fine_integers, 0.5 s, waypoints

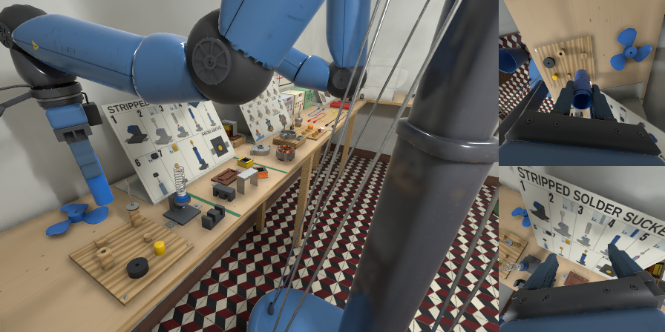R 423 -327 269, 58 -4 -82, 8 -99 11, 94. L 550 37 201, -7 -6 -100, 61 -79 1, 33. Base. Camera 234 444 413, 2 -90 -44, -100 -3 2
42324,-32667,26895,29169,1618,9198,9400,55019,3747,20066,29393,10010,-1269,3277,0,0,0

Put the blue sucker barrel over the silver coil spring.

42304,-32671,26903,29169,1616,9199,9400,48319,-1264,25019,24292,16440,-4012,2287,13,6,0
